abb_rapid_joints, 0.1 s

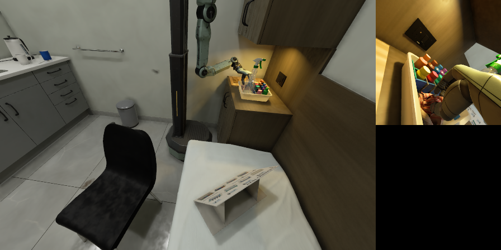R joints -33 -5 110 -59 -89 61, 518 50 881, 21 -37 -90, 73 -55 40, 24, tips 20 33 148, 27 76 150, 5 77 150, -16 78 146. Torso joints 683. Base. Camera 164 -1278 1375, -11 78 -62, 99 17 3
MoveAbsJ [-33.3,-4.6,110.1,-59.3,-88.5,60.8], vmax, fine, tool0;
g_MoveTo 24.3;
Set_thumb [19.6,33.1,148.5];
Set_index [26.9,76.1,149.6];
Set_middle [5.3,76.8,149.8];
Set_ring [-16.1,78.4,146.3];
Set_torso [682.8];
Set_base [0.0,0.0,0.0];

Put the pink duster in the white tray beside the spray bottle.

g_MoveTo 33.5;
Set_thumb [19.6,29.3,148.9];
Set_index [26.9,82.1,149.6];
Set_middle [5.8,82.4,149.8];
Set_ring [-16.7,82.2,145.0];
